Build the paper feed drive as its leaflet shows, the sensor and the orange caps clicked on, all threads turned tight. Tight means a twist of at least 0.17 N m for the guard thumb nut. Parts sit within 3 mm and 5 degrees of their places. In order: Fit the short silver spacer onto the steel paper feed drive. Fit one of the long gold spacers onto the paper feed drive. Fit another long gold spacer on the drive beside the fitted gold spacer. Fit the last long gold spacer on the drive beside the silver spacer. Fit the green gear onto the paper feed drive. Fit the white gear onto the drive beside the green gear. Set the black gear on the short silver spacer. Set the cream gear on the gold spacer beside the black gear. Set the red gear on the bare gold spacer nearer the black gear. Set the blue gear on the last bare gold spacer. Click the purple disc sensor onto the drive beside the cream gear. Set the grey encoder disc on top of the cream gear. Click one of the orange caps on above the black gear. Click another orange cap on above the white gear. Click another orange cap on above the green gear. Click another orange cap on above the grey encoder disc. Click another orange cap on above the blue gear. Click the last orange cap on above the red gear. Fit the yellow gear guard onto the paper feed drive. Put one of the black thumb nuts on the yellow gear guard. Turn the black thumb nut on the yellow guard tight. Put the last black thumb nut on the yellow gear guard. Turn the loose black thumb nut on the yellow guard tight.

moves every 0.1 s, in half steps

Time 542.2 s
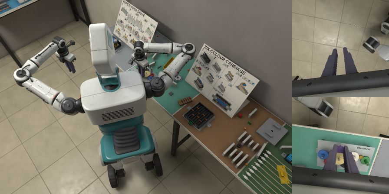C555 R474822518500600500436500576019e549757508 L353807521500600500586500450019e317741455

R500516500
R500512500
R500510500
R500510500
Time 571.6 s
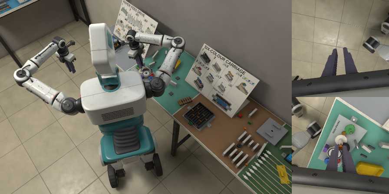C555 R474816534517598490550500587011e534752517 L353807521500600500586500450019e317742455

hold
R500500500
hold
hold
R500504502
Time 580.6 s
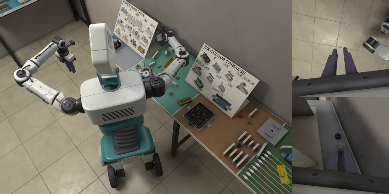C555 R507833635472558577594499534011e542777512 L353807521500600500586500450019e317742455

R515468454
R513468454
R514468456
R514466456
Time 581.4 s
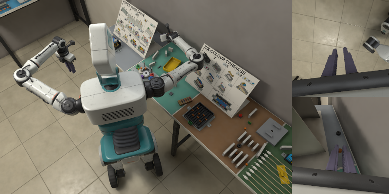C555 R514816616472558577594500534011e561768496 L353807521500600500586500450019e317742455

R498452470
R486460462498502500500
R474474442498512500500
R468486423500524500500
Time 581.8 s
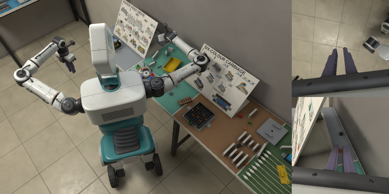C555 R511809607475559577595500531011e565765490 L353807521500600500586500450019e317742455

R464494413500532500500
R461498408498534500500
R457500409500534500500
R451502410500536500500
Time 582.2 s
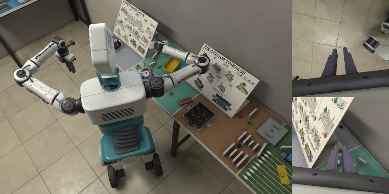C555 R502808584498558582600500503011e567766487 L353807521500600500586500450019e317742455

R446504413498536500500e460498563
R442504416498536500500
R437502419498536500500
R429504422498536498500e387502608
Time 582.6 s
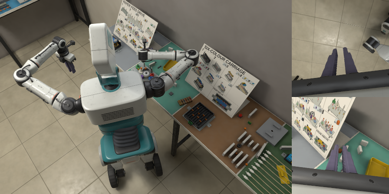C555 R489807566518558579597501477011e554767504 L353807521500600500586500450019e317742455

R426506427498534498500e364478605
R423506430498532498500e348422588
R428506435498530498500e343390560
R439504439498528498500e349400530
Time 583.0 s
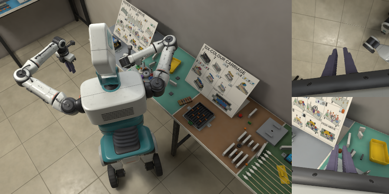C555 R473808551536557573589501455011e522753522 L353808521500600500586500450019e317742455

R456508454498518498500e392442512
R472510473e442480504
R485510489e478498502
hold
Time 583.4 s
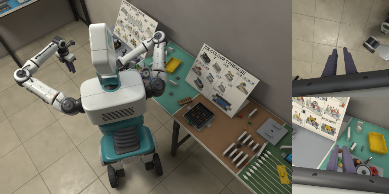C555 R468810546541558571587500450011e507745523 L353807521500600500586500450019e317742455

hold
hold
R496502499e494494499
R493506497e487488498
R495514497e485492499
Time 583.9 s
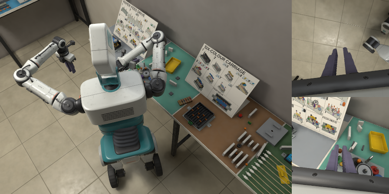C555 R467811546541558571587500450011e505744523 L353807521500600500586500450019e317742455

R498524498e488498500
R500528500e486500501
R500526502e488498500
R500520500e487494498
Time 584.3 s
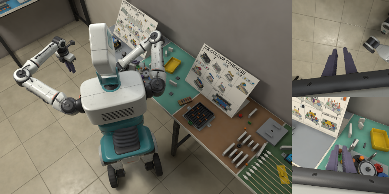C555 R467817546541558571587500450011e502744523 L353807521500600500586500450019e317742455

R500514500e491490498
R500512500e491492498
R500512500e491492498
hold
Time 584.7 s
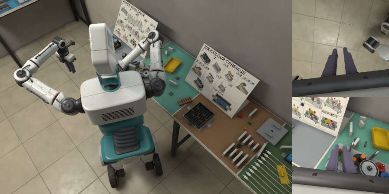C555 R467819546541557571587500450011e499742523 L353807521500600500586500450019e317742455

hold
hold
R500510498
R500516500
R500522500
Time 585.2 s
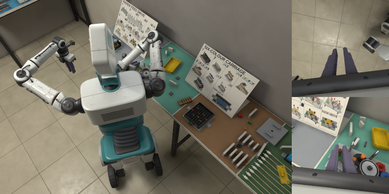C555 R467819546541556572587500450011e499742523 L353807521500600500586500450019e317742455

R498524500
R498526500
hold
R498518500
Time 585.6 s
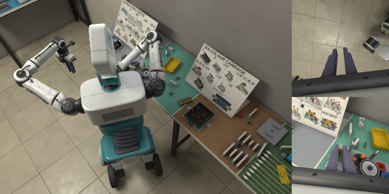C555 R467819546542555572586500450011e497743523 L353807520500600500586500450019e317742455

R498512500
R498504500
R498498500
R498496500
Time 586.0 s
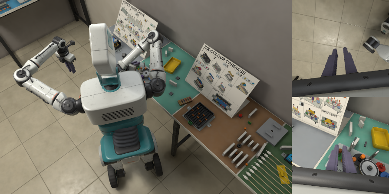C555 R467819546541558571587500450011e499742523 L353807521500600500586500450019e317742455

hold
hold
R498496498500500500510
R498496498500500500508
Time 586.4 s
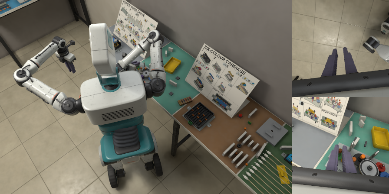C555 R467819546541559570587500450011e500742523 L353807521500600500586500450019e317742455

hold
hold
hold
hold
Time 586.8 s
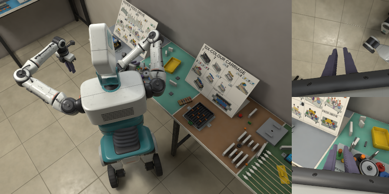C555 R466818546540558570587500450019e500742522 L353807521500600500586500450019e317742455

R502496500e495484495
R502482500e496466489
R500464500e501456484
R500444500500500500500e512448479
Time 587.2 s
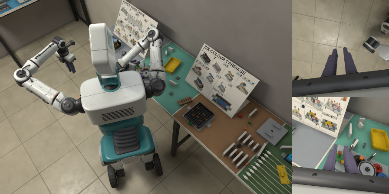C555 R467814546540558571587500450019e499735520 L353807521500600500586500450019e317742455

R500442500e511446475
R502458500e506456478
R500478500e501474485
R500492500
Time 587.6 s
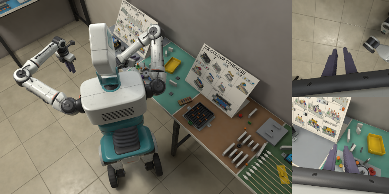C555 R467805546540558571587500450019e501726516 L353807521500600500586500450019e317742455

hold
hold
hold
B500500497
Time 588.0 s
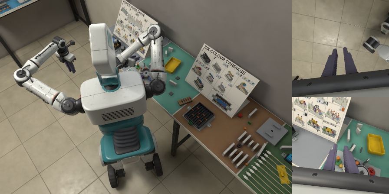C555 R467804546540558570587500450019e501726516 L353807521500600500586500450019e317742455

B500500488
B500500475
L502500502 B500500462
R502500500 B500500451
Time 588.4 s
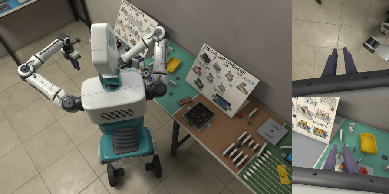C555 R478804543547558567582500443019e508726511 L363807529500600500581500442019e320742464

R502500500 B500500442
R502500500 B500500435
R502500500 L502500502 B500500430
B500500427
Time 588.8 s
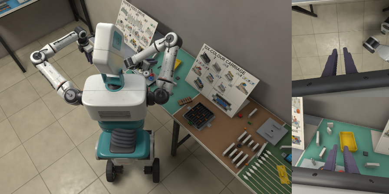C555 R502804534559558556569500427019e524726497 L387807543500600500568500427019e331742488

B500500426
B500500427
B500500431
B500500438
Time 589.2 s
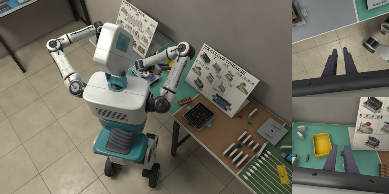C555 R523804520569558543553500415019e539726477 L411807552500600500552500415019e349742511

B500500447
L498500500 B500500457
B500500468
R498500500 L498500498 B500500480
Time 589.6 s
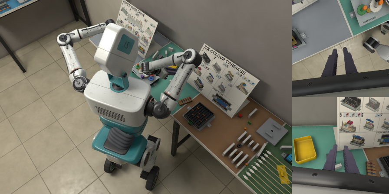C555 R536804508574558533540500408019e546726464 L431807555500600500539500408019e362742524

R498500502 L498500498
R498500502 L496500501
hold
hold
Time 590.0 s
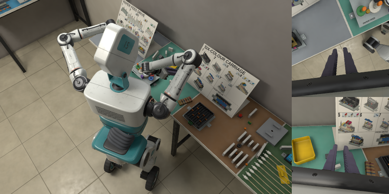C555 R536804507575558532540500408019e546726463 L431807555500600500539500408019e362742524

hold
R511500494
R525498483500500500508
R549500468497500507500
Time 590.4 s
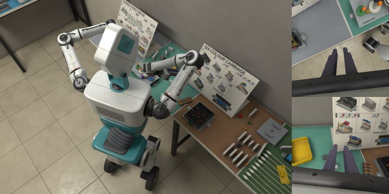C555 R540804505574559532540500408019e549726461 L431807556500600500539500408019e362742525

R568502454495502513500
R583504445493502518500
R588504439492502520500e588516360
R589504437490502520500e577530348
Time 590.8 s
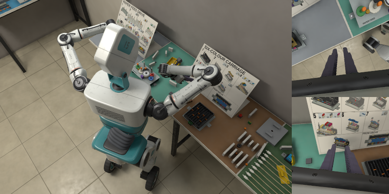C555 R559805493565571528539500408027e568728436 L431807555500600500539500408019e362742525

R585504438490502522500e569564345
R585506438492502522500e553592349
R589504435492502520500e532606357
R588502431491502518500
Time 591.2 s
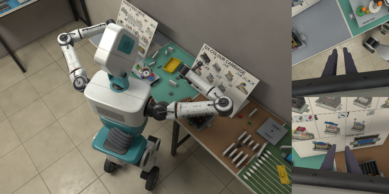C555 R576806481554581523538501408027e580746402 L431807555500600500539500408019e362742525

R586504430489504518500
R581504429490504520500
R579504425492502520500
R576504421492502520500
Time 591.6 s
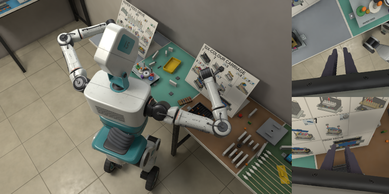C555 R596807463538591516536501407027e577765382 L431807555500600500539500408019e362742525

R574502420490502520500
R571502418490502520500
R569502415491502518500e486532480
R568502413491502518500e492522489
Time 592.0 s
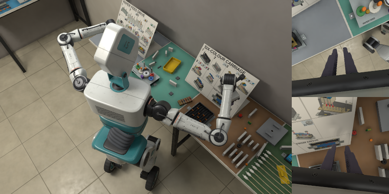C555 R611808444523597510535501406027e573774374 L431807555500600500539500408019e362742525

R567502415490502520500e496500493
R567500415490502520500
R567500415489502518500
R565518418489502518500
